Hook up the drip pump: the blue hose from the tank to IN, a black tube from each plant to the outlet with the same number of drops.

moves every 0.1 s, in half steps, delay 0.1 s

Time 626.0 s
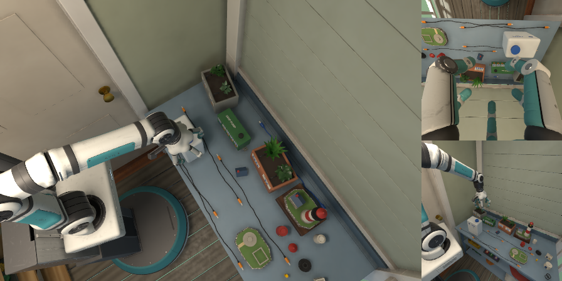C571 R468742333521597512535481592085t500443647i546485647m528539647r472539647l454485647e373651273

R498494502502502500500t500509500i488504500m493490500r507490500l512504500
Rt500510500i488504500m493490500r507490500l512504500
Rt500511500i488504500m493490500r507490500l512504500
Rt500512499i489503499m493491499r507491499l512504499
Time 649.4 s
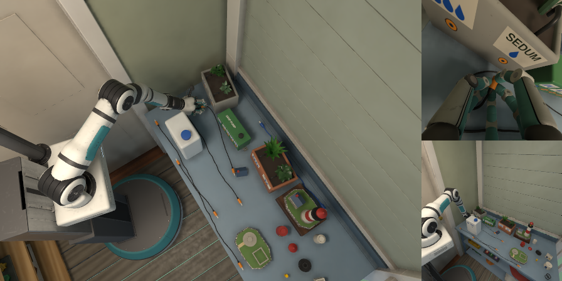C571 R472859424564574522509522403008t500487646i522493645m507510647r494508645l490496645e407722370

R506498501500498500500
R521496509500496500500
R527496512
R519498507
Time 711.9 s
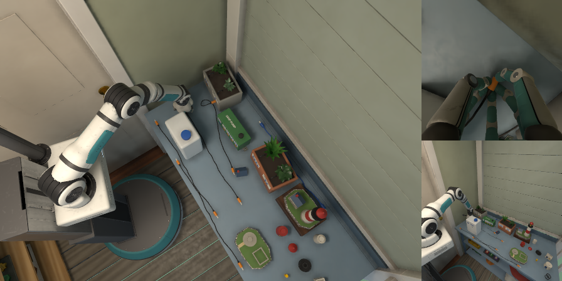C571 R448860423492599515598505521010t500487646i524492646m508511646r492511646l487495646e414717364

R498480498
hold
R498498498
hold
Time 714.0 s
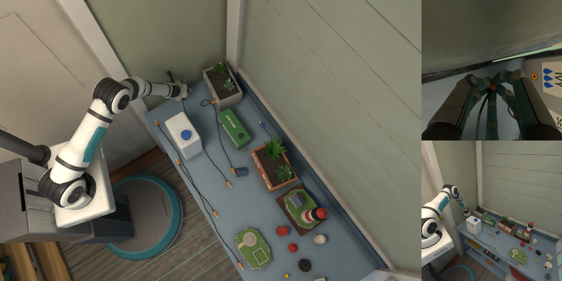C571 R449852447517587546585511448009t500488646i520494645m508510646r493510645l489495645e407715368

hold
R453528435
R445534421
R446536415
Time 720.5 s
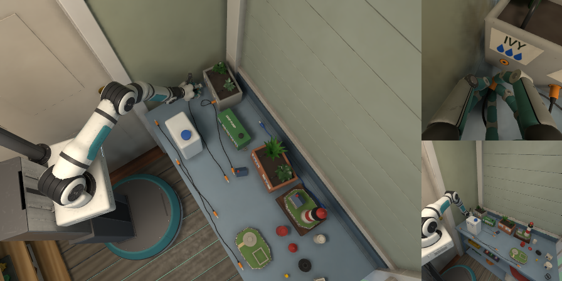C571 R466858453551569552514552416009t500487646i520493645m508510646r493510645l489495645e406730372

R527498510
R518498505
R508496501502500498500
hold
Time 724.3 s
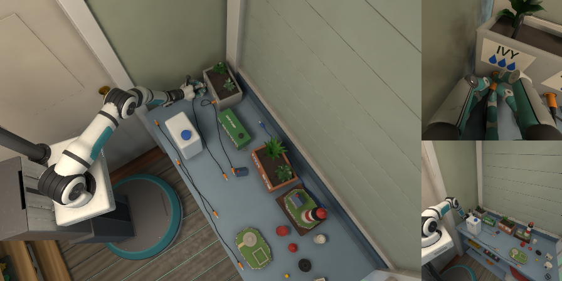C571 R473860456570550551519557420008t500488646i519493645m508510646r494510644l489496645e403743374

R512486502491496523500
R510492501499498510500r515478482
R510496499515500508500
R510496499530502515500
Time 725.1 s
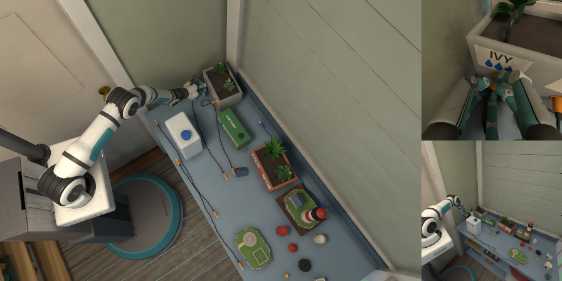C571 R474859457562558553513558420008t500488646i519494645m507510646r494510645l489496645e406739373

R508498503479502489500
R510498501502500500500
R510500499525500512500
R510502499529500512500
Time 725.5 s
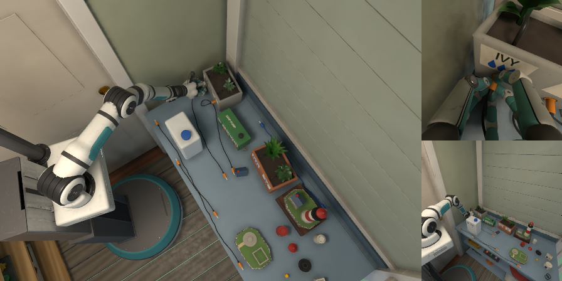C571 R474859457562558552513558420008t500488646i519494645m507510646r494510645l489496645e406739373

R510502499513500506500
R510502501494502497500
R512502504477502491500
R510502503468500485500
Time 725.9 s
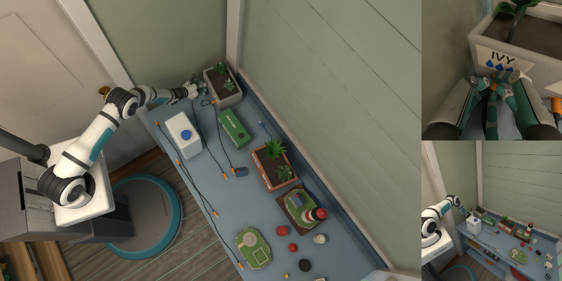C571 R474859457563557553513559420008t500488646i519494645m507510646r494510645l489496645e406740373

R510504501485500494500
R512504502513502508500
R514504500528500514500
R514504500532500515500
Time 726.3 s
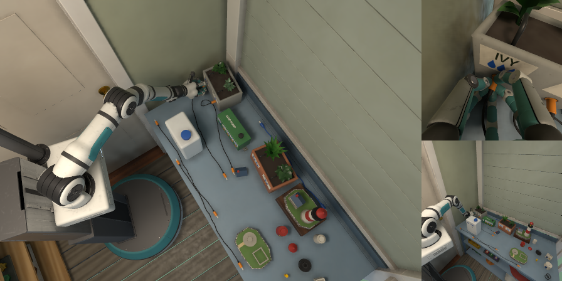C571 R474859457562558553513559420008t500488646i519494645m507510646r494510645l489496645e406740373

R514504502515500508500
R512504504486500496500
R512504504471502488500
R512506504477502491500
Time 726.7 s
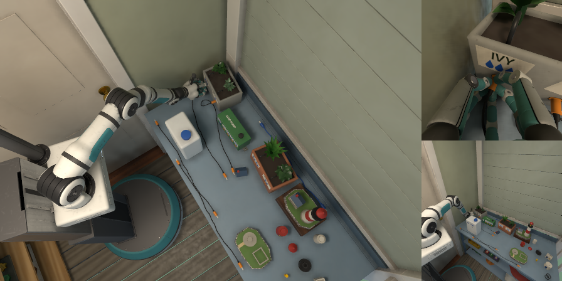C571 R475859457563558551514556418008t500488646i518494645m507510646r494510645l489496645e405740373

hold
R514506502511500506500
R514506500528500514500
R514506500530500516500
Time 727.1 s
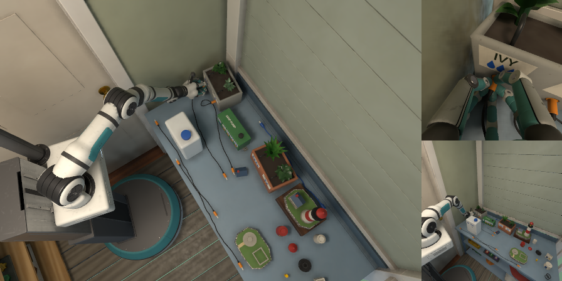C571 R475859457563557552513559420008t500488646i518494645m507510646r494510645l489496645e405740373

R514506502517500511500
R512506502505500505500
R510504501
R508502499
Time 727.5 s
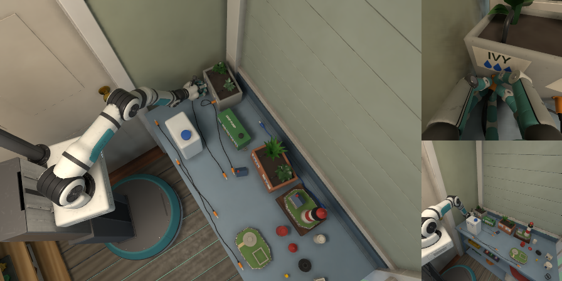C571 R475859457560554559510567427008t500488646i518494645m507510646r494510645l489496645e407741372

hold
R508500499
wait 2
R504500499t500519488i478507485m484478481r514479482
R498498498500500498500t500510493i485505491m490486489r508487490l514505490
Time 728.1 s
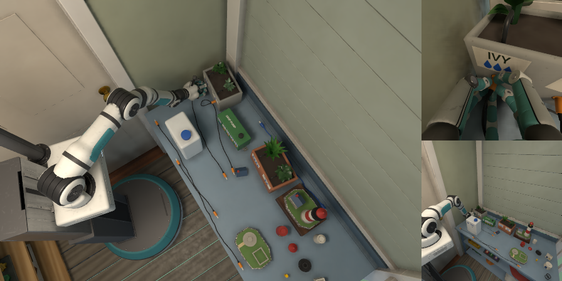C571 R475859457560555559510567427008t500488646i518494645m507510646r494510645l489496645e408740372

R493494493497502490500t500497498i496501498m500500497r498501498l498500498
R490492488497506481500t500490501i503499502m506508501r493508502l489497502
R489492490498504486500t500489501m507509501r492510502l488497502
Rt500490502i505499502m507509502r493510503l488497503
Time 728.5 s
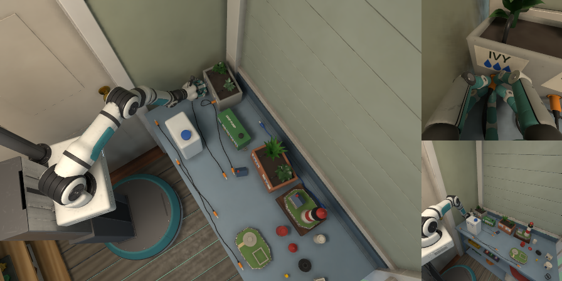C571 R474858456566550556515565425022t500480646i520493646m511515646r489515646l482494646e405740373

Rt500496501i503500501m503504501r494507502l495499501
Rt500500501i501500500r496505501l499500500
Rt500502500
Rr499501500
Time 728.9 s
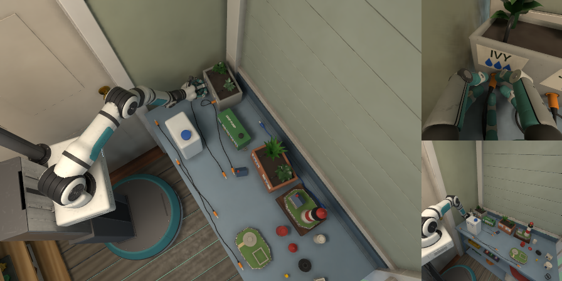C571 R473858456566549556515565425034t500477647i522493647m514519647r484522647l477493646e405740373

Rt500504499i496501500m498497500r503496499l503501500
Rt500506500i495501500m497496500r504495499l504501500
Rm497496500r504495499l504501500
Rt500505500i495502500m497496500r503496500l505502500
Rt500505500i495502500m497496500r503496500l505502500
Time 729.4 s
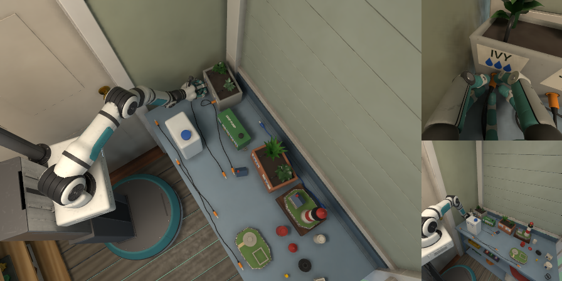C571 R473858456566549556515565425023t500482647i518494647m512516647r487518646l481494647e405740373

Rt500505500i495502500m497496500r503496500l505502500
Rt500505500i500500499m497495500r503496500l505502500
Rt500506500m497495500r503496500l505502500
Rt500500499m496495499r503496500l505501500
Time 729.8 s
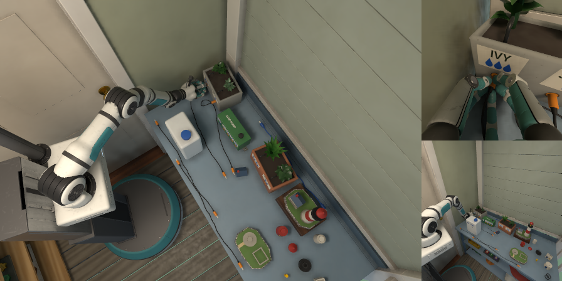C571 R473858456566549556515565425014t500487647i515495647m509512647r490514647l485495647e405740373

Rm499499499r503495500l506502500
Rr503495499l501500499
Rt500502499m497497498r501499499l503501498
Rt500510495i489503494m490488492r507490492l513505491
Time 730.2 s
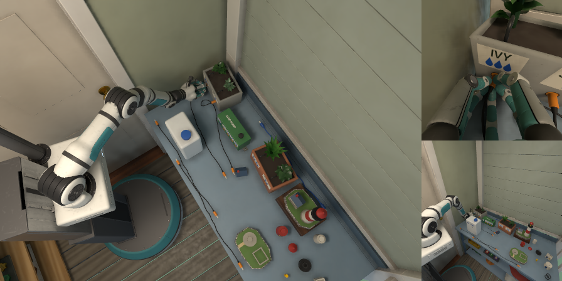C571 R473858456566550556515565425011t500486647i516495646m509511648r493510647l488496647e405740373

Rt500517491i480506488m485480485r512483486l522508485
Rt500517490i480506487m485480483r513482485l523508484
Ri482506489m486481485r512483487
Rt500517489i480506486m484479482r513481484l524508483
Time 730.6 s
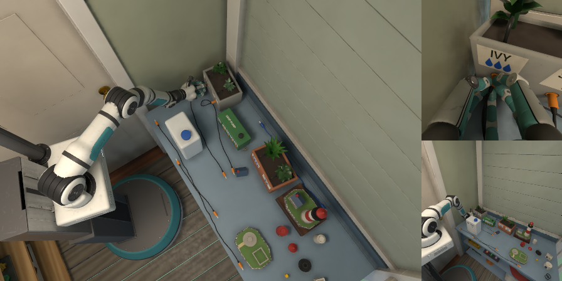C571 R473858456566549556515565425008t500488646i514496645m507510647r494509646l490497646e405740373

R500500498t500516491i482506488m485480484r512483486l522507485
R500500498500500500500t500517489i480506486m484479482r513482484l524508483
Rt500519488i478507485m483477480r515480482l526508481
Rt500521486i475508482m481475477r516478479l529509478
R500500498501502496500
R500502500503506490500
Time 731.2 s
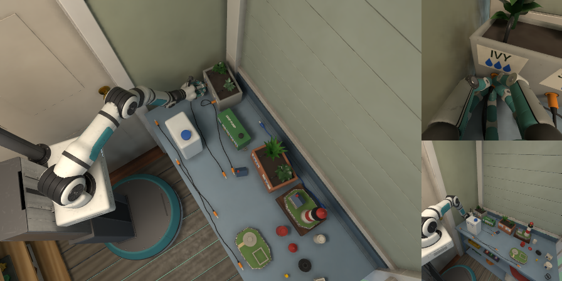C571 R473858456568548556516565426007t500488646i514496645m507510647r494509645l490497646e405741374

R502504500506506489500
R506506503
R510506503506502501500
R510506503515500508500
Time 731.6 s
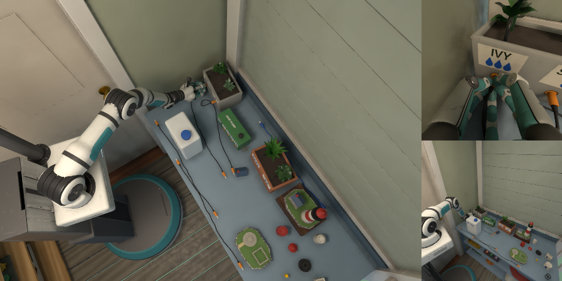C571 R473858456572542556517567428007t500488646i513496645m507510647r494509645l490497646e403745374

R510506503504500503500
R510504503475500490500
R509504505471500490500
R510506503492500499500
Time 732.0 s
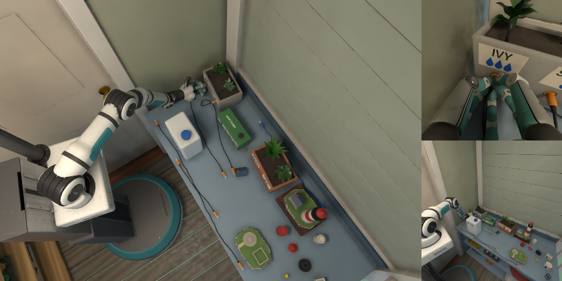C571 R473858456573544552519560423007t500488646i514496645m507510647r494509645l490497646e402745375

R512506502515500508500
R512506502532500517500
R512506502520500513500
R512506504484500496500
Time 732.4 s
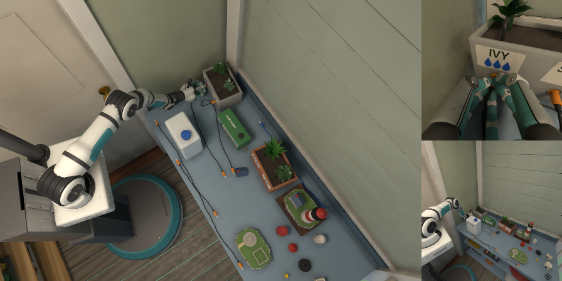C571 R474858456571541558515572432007t500488646i513495645m507509647r494509645l490497646e404746374

R511506506468500487500
R511506506479500493500
R512506504503500505500
R514508502530498516500
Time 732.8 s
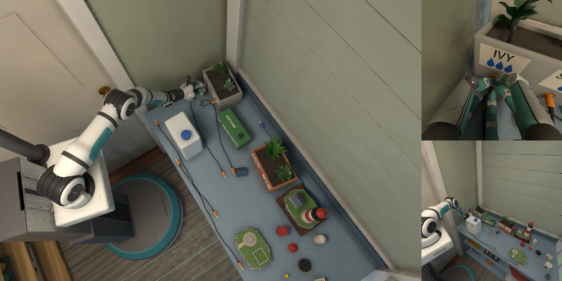C571 R474858456573543553518563424007t500488646i513496645m507510647r494509645l490497646e403746374

R514508502526498514500
R514506504494500499500
R511506506473500490500
R511506506471500490500
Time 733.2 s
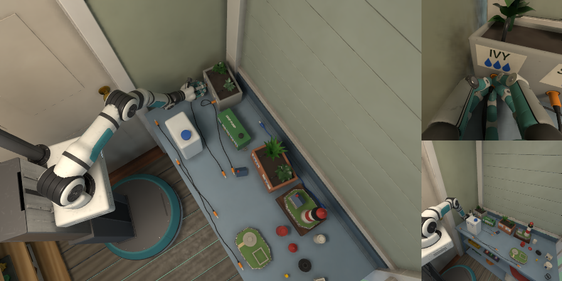C571 R474858456572543554518564425007t500488646i514496645m507510647r494509645l490497646e403746374

R514506504490500499500
R514508502522500513500
R514508502532500517500
R514506504517500511500
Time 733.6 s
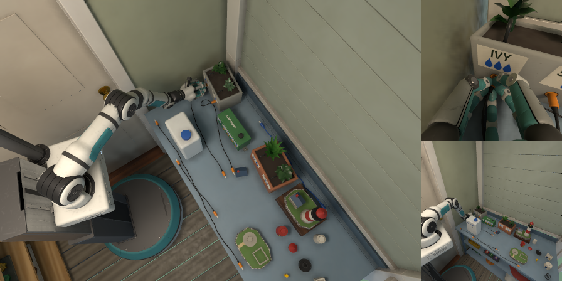C571 R474858456571541558516570431007t500488646i513495645m508509647r494509645l490497646e404746374

R512506504
R510504503
R508504503
hold
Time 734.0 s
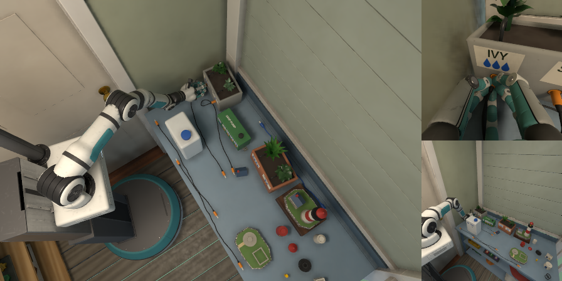C571 R474858456570541558515572432007t500488646i513495645m508509647r494509645l490498646e404746374

hold
R502500498t500518489i479507486m483478481r513481484l525507482
R497498495500500500500t500516490i481507488m484480483r511483486l522506484
Rt500515491i483506489m485482485r510484488l520506486
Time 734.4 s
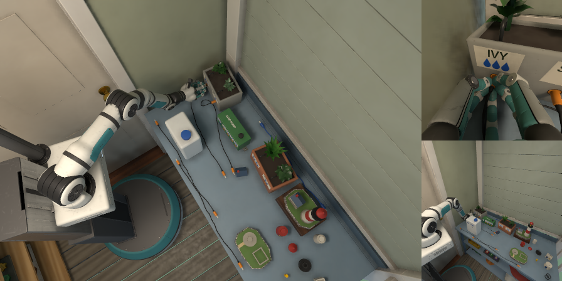C571 R474858456571541558515572432007t500488647i513495645m508509647r495509645l490497646e404745374

Rt500514491i484506490m486483486r510485489l519506487
R500498498t500509494i490504493m490489490r506491493l512504491
Rt500498498i500500498m499500496r498501498l499499497
Rt500490500i508498501m505508499r493509501l489496500
Rt500489500i509498502m505510500r492510501l488496501
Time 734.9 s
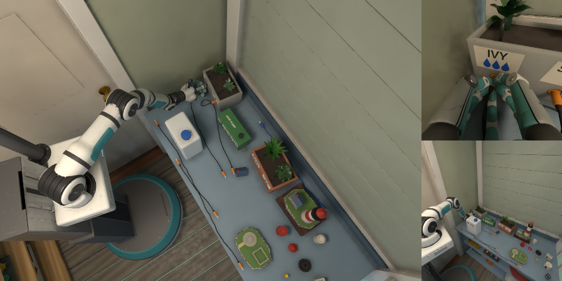C571 R474858456570541558515572432012t500485646i515495644m509511645r493511644l487496645e404745374

Rt500490501i509498503m506510501r492510502l488496502
Rt500496501i504499502m503505501r494508502l495498501
Rr495505501
R497496495t500501500m500499500r497503501
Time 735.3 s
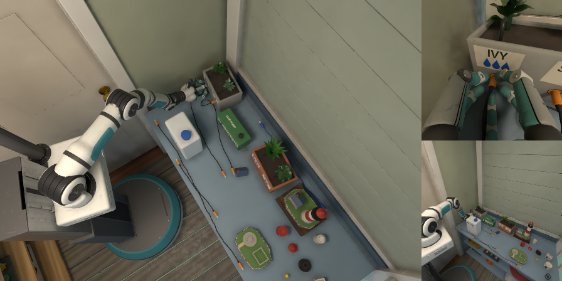C571 R474858456570541558515572432034t500476647i523493647m514520646r485521647l477493647e404745374

R493494493
R488490488t500500499i501500499m500501500l499500500
R479486481t500499500m500501500
R473482476t500498500i502499499m501502500l498499500
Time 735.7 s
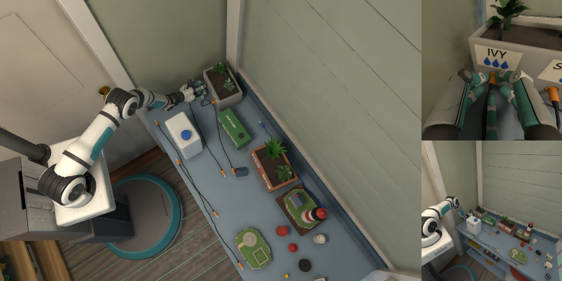C571 R471857454570541558515572432034t500476646i523493646m514520646r483522647l477493647e404742374

R468480471i502499500
R468478471
R481486481r501500500
R493494493
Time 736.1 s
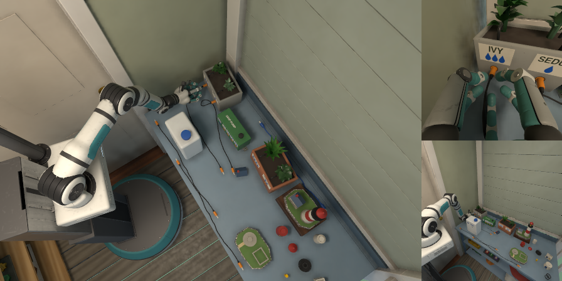C571 R465853449570541558515572432036t500475646i524492646m515521646r484522647l476492647e402735375

Rr501499499
hold
R498494498
R498482498r500499500
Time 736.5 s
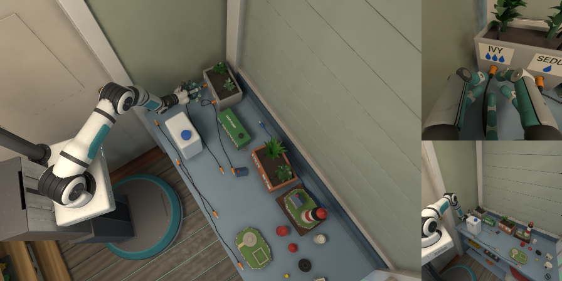C571 R465853449570541558515572432035t500475646i525492646m515521646r485521646l476492647e402735375

R500464498
R501442496
R503422494
R503406490
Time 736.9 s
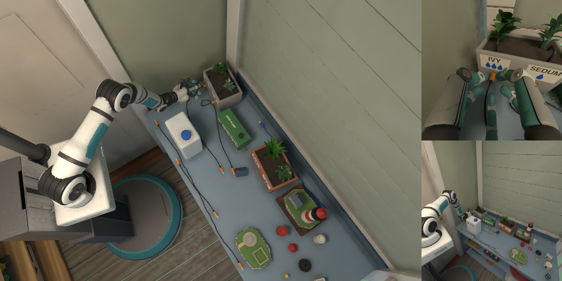C571 R466842449570541558515572432035t500475646i525492646m515521646r485521646l476492647e401724374

R504398488
R506394489
R505394491
R503402492
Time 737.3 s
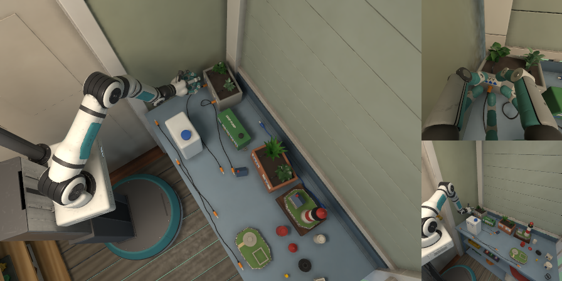C571 R467819447570541558515572432035t500475646i525492646m515521646r485521646l476492647e400704368

R501416496
R500436498
R500456498
R498478498
